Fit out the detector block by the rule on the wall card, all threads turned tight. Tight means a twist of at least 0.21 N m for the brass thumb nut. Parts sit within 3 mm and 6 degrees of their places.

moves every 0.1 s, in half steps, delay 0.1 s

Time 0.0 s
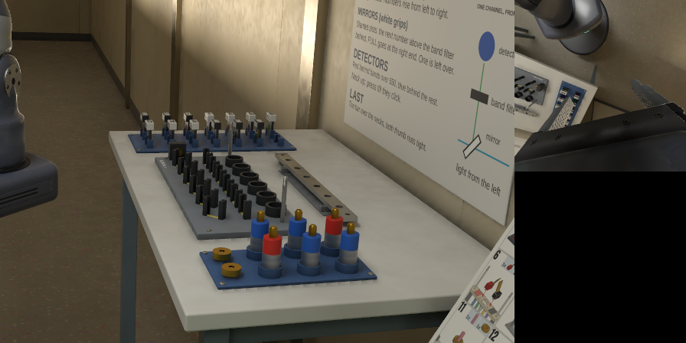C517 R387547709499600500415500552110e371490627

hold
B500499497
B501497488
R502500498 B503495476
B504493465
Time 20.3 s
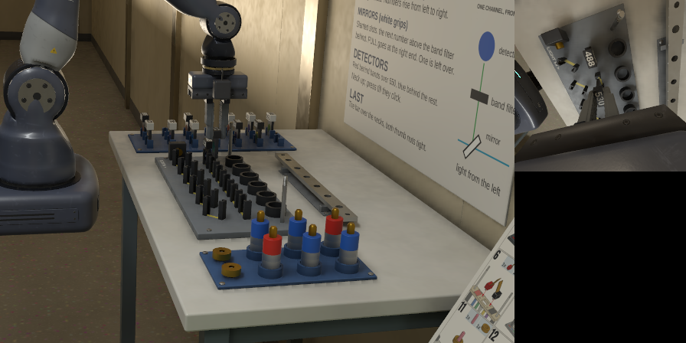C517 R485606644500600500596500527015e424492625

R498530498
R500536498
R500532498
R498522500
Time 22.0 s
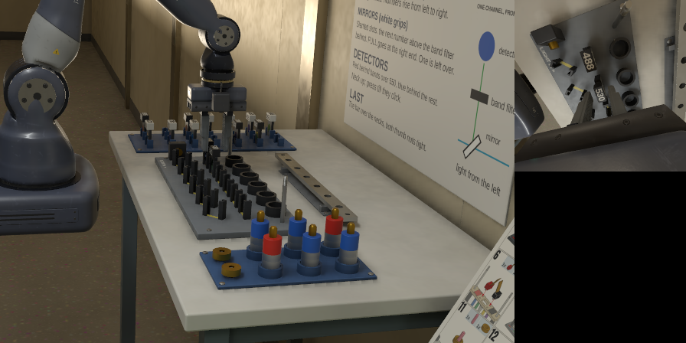C517 R485611644500600500596500527031e427493626

R526456577
R532486595
R532500603
R532500605
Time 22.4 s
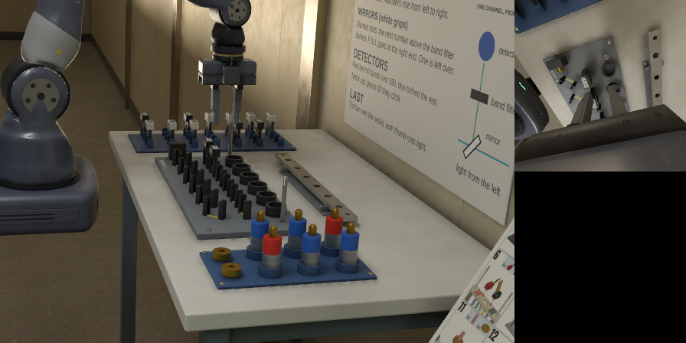C517 R490601660500600500596500527031e428494630

R532500603
R534500605
R534500603
R532500603
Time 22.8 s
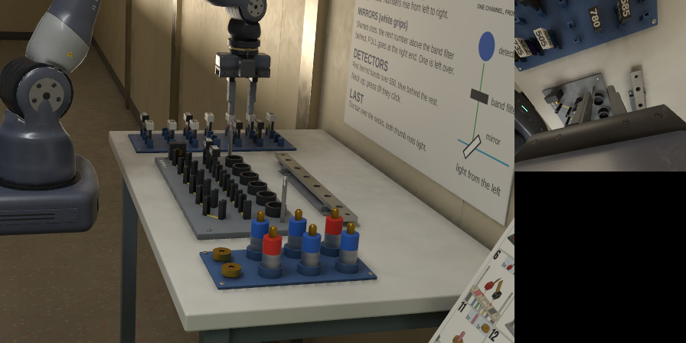C517 R498601683500600499596500527031e437500642

R532500603
R530504599
R526522579
R519538558
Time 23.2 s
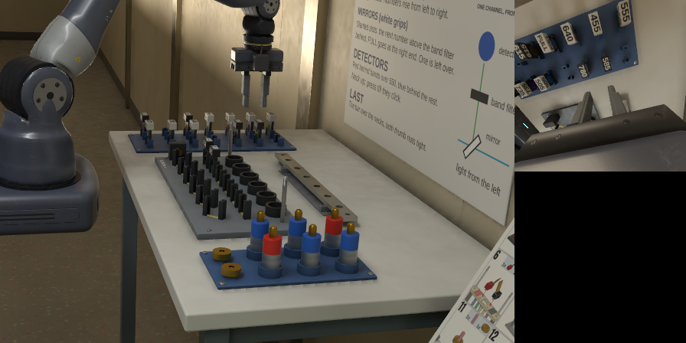C517 R505601705500600499596500528031e446510655

R509538528
R502528508
hold
hold
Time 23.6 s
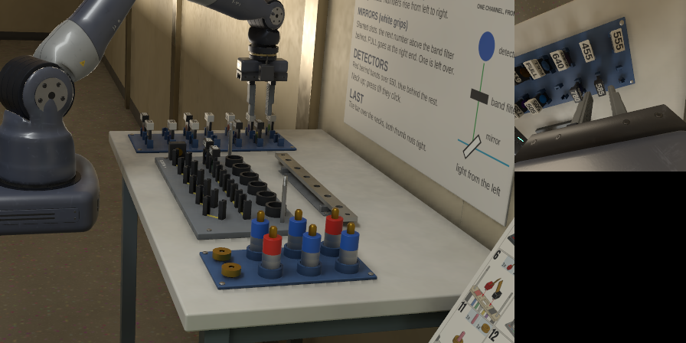C517 R508609714500600499596500528031e450517662

R498498496
hold
R500500498
R500512498502498500500
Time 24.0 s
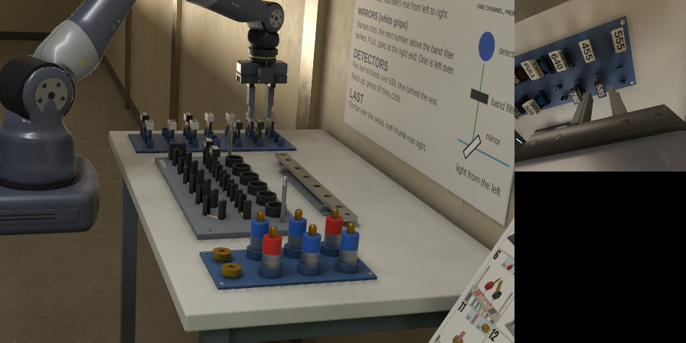C517 R508610714500600500596500528031e451517662

R500526498
R500530496
R498526496
R498516496
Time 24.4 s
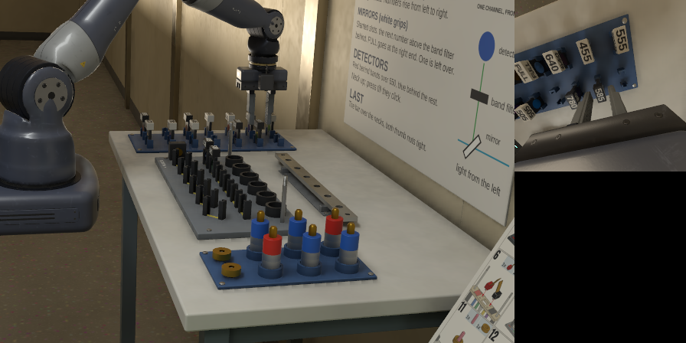C517 R508614714500600500596500528031e452518663

hold
hold
R500496498500500500469
hold
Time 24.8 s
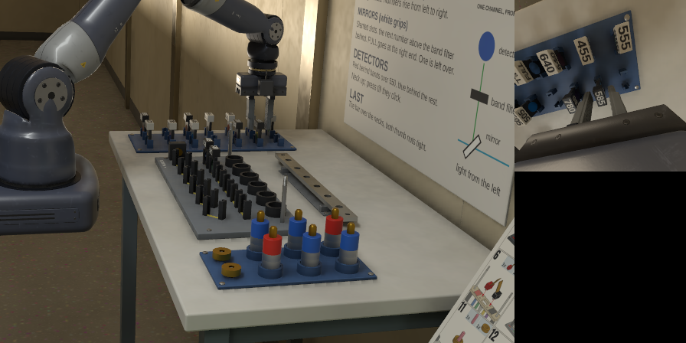C517 R508617713500600500596500528031e452519663

hold
R498498498
hold
hold
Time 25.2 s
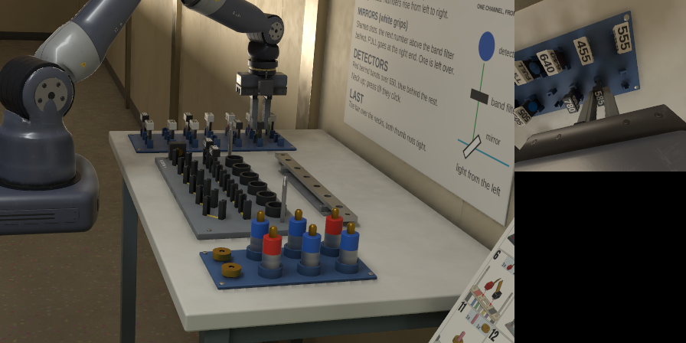C517 R508617713500600500596500528015e452519663

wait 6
R498474496
R498446496
R498416494
R496402484
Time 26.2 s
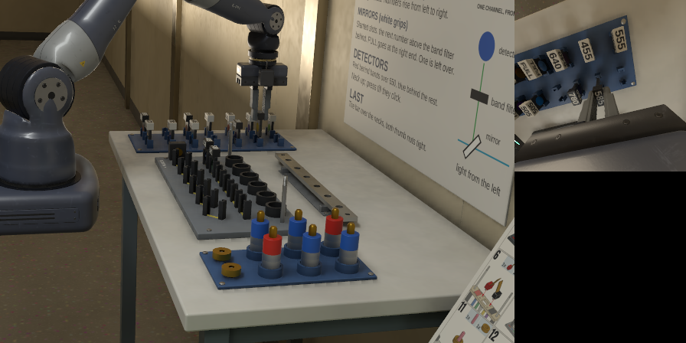C517 R508609713500600500596500528015e451517662

R491408456
R484430428
R480460406
R476484393
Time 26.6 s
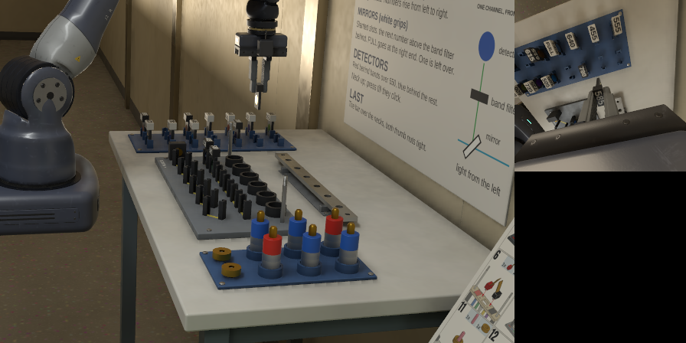C517 R505592703500600501596500529015e444508653

R475496387
R475496387
R475498389
R475498389
